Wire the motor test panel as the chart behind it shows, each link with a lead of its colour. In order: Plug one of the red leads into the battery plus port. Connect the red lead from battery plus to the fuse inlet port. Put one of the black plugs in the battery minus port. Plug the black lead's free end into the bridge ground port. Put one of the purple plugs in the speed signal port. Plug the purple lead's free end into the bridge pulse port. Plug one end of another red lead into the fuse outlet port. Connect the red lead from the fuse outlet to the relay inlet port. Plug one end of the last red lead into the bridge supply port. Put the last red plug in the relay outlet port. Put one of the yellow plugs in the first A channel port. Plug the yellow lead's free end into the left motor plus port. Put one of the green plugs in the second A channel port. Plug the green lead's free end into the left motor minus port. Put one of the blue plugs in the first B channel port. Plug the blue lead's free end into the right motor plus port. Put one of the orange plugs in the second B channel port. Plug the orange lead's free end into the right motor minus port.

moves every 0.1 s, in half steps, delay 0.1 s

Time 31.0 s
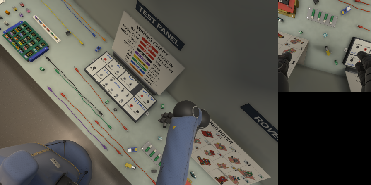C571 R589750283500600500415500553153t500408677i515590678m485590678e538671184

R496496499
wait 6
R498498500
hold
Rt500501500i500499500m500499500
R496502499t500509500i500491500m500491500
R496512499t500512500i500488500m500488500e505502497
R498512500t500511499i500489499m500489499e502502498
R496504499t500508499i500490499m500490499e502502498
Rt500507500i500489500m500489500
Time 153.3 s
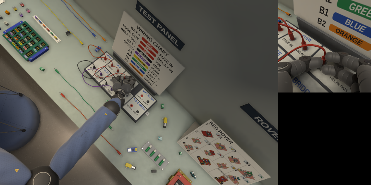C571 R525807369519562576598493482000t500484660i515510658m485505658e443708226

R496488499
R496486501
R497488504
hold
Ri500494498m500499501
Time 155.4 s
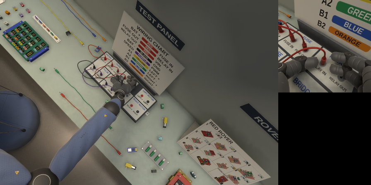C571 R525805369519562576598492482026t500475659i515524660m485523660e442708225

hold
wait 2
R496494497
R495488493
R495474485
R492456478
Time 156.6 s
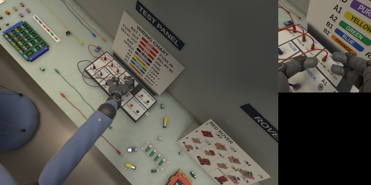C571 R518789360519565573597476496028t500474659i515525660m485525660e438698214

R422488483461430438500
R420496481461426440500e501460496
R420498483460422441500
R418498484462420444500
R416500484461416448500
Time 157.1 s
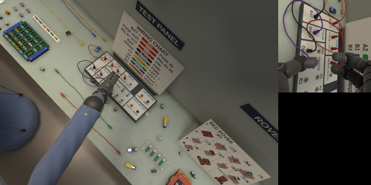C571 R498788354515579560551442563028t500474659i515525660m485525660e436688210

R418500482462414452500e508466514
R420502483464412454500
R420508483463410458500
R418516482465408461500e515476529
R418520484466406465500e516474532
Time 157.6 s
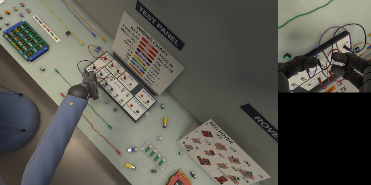C571 R476789349511590543463464586028t500474659i515525660m485525660e437680212

R418522484467406469500e519478538
R420524483468404474500e521480541
R420524483470402478500e522480545
R418528482469402482500e525482552
R418526484470402484500e526482556
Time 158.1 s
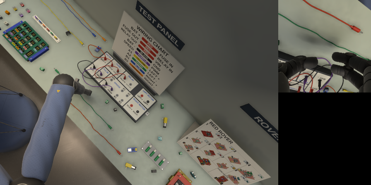C571 R455796343506597524403500526028t500474659i515525660m485525660e441674221

R419526485474402489500e525482560
R424528483475406493500e525486562
R432534485478416498500e524514557
R441538487482428501500e520532543
R457534492487446502500e515530538
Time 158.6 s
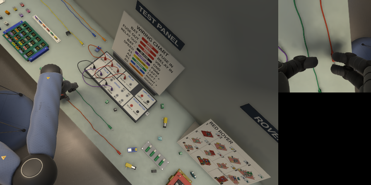C571 R436805338501600505418504444028t500474659i515525660m485525660e448671237

R473524495492466500500
R484510499496484501500
R492502498498494502500
R496498499
hold
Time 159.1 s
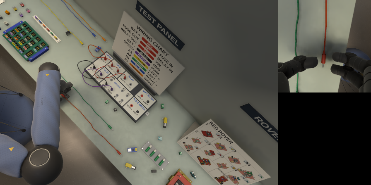C571 R431810337500600500433500426028t500474659i515525660m485525660e450675243

Rt500502500i500499500m500499500
R498510502t500506500i500495500m500495500
R497528504500502498500
R495538503i500495500m500495500
R498534502500502500500t500503500i500495500m500495500
R498522502i500495500m500495500
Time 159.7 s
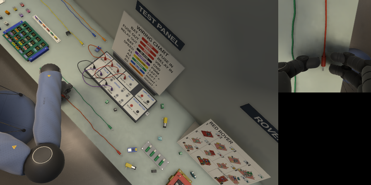C571 R431815337500600500432500427018t500480659i515520660m485520660e451679245

R498510502t500503500i500495500m500495500
R496504499t500503500i500495500m500495500
R496500499t500504500i500495500m500495500
Rt500504500i500495500m500495500
Rt500499500i500495500m500499500
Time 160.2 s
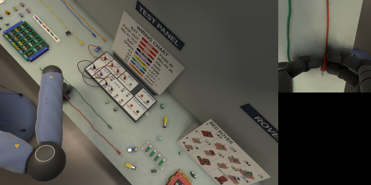C571 R431819337500600500432500427007t500484659i515513660m485513660e452681246

Rt500501499i500499499m500498499
Rt500503498i500497498m500497498
Rt500506497i500497498m500495498
Ri500496498
hold
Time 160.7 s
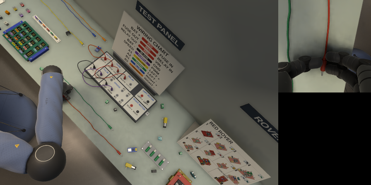C571 R431819337500600500432500427005t500484658i515511660m485512660e452681246

R498496500
R498490500
R500476502502504498500
R501460506502512498500e494482487
R509440516507532497500e491472474
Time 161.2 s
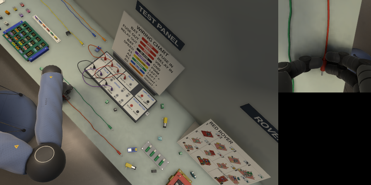C571 R431817337500600500431500428004t500485658i515511660m485511660e451680244

R519420528515556497500e483474460
R526408535521574498500e478474443
R531400541524586501500e478476447
R534398545528592503500e476478444
R534398547529592508500e477484449
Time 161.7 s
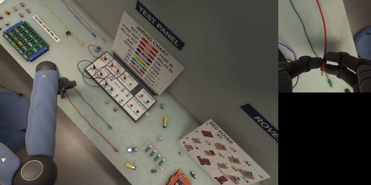C571 R438793346507599515402509484004t500485658i515511660m485511660e446671232

R532398545533592510500e476490453
R534396545534590515500e477486451
R532398543535588519500e478490455
R532396545538586524500e478494457
R534402543540586526500e481500464
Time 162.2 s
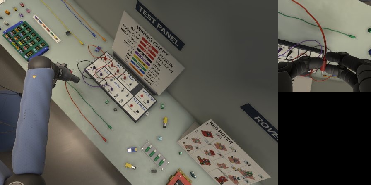C571 R448766359516592535423489563004t500485658i515511660m485511660e441666222

R539416540541586530500e482504466
R546442535544586535500
R558486525547584540500
R568526515549580542500
R578554507551576544500e476570446
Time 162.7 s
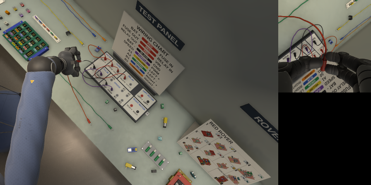C571 R460752368523582552490449585004t500485658i515511660m485511660e438670216

R579566503552574549500e475568450
R579570503553572551500e476570457
R579572503555568553500e484566468
R579572501557564556500
R577574501558560560500
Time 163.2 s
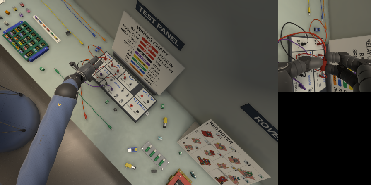C571 R482768370530566569565433536004t500485658i515511660m485511660e434686207

R575574500558554560500
R569572501553548555500e504560513
R553572500542536545500
R536570501532524533500
R524568501522516523500
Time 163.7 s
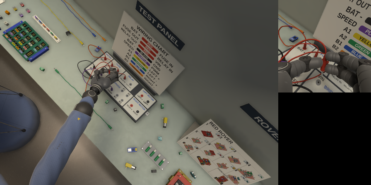C571 R502787371535548580593475474004t500485658i515511660m485511660e434701208

R514558501515512515500
R506542499509508508500e507526518
R502526500505504505500
R500508502
hold
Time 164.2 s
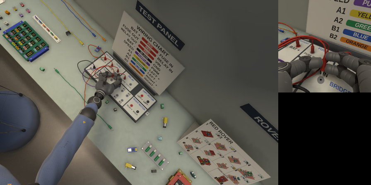C571 R506800371537543583592493462004t500485658i515511660m485511660e435709212

hold
hold
hold
R498498502
R498498500
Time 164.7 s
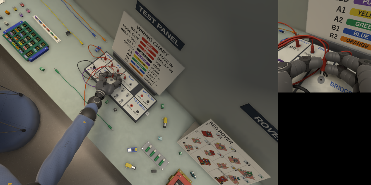C571 R506800371537542583592493462004t500485658i515511660m485511660e435710212

R496502497
R495506495498500498500
R493508495
R494508497
R496510499
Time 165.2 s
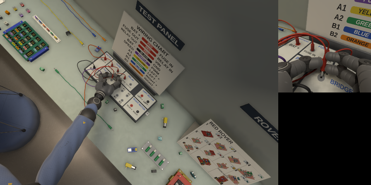C571 R506802370537543582592492462004t500485658i515511660m485511660e435710212

R498508502
R498504500
R496500497
R493498493
R492498488
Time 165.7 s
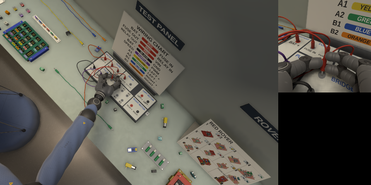C571 R506804370537543582592492462004t500485658i515510660m485512660e435711212

R492498486
R492498486
R492500486498500500500
R492502486496500501500
R494504489489500504500
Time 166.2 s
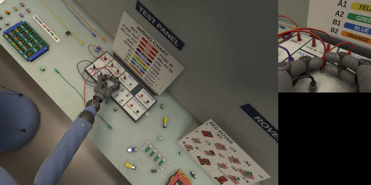C571 R504804367537543582592492463004t500484659i515510659m485511660e433710209

R498506491482500507500
R499510494480500508500
R498512498480500510500e515476517
R496514497480500508500e516480521
R496520497482500507500
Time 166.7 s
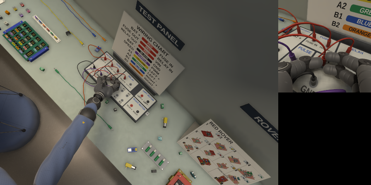C571 R504806366534555576593493464002t500484659i515510658m485508659e435706211

R498524498487500506500
R500522500489500504500
R498516498
R496512497
R496504497502500500500
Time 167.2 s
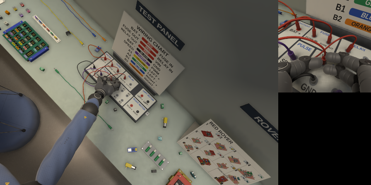C571 R504807365532563570593493464003t500484658i515510657m485507659e437704214

R496494497504500499500
R498488500
R498484502500500498500
hold
Rt500506498i500496499m500499500
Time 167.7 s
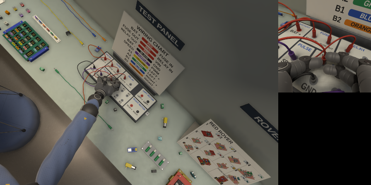C571 R504806365532562572593493464002t500485659i515510659m485507659e436704213

Rt500506497
hold
R498496500i500495498m500499500
hold
Rt500506497
R498496502
Rm500499500
R498496500
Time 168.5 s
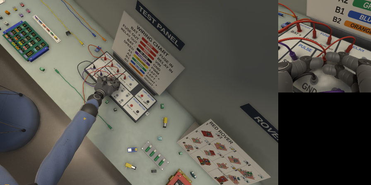C571 R503806365532562572593493464000t500486659i515511660m485506658e436704212

Ri500494498
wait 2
R500496502t500503497i500498498m500503500
R499494504t500496499i500506499m500511501
Rt500490500i500513500m500518502
Rt500488500i500514500m500516501
Rt500492500i500510500
hold
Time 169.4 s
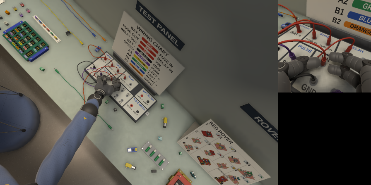C571 R504805365532562572593493464021t500477659i515520660m485520660e436704213

Ri500501500
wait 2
R498496500
R496492497
R495488493
R490476486
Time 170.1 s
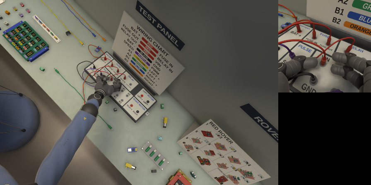C571 R504805365532562572593493464028t500474658i515524660m485524660e436704212

R486460479
R482440468496498499500
R477428461490496498500
R464436442476490499500e477452461
R449454425459482500500
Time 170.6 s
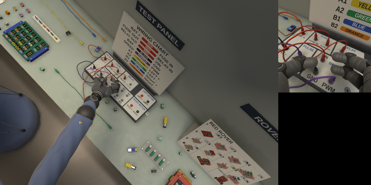C571 R500794358532564570593491465028t500474658i515524660m485524660e431699204

R438480411447476502500
R433506404440472505500
R431528403440468507500
R433542404439466511500
R436550408442468513500e532476545
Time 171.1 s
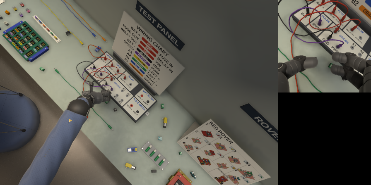C571 R484792333519589541598483493028t500474658i515524660m485524660e429689200

R439554413448470515500e535480552
R450550429457474512500
R461548448467480512500
R474538466478488508500
R485526481487494506500
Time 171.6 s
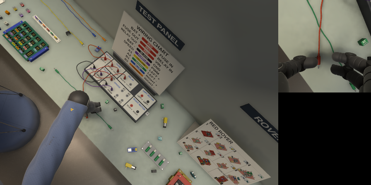C571 R470806312503600506597496522028t500474658i515524660m485524660e435686210

R491510492493496503500
R494502499
R496498501498500500500
hold
R498498502t500503500i500498500m500498500
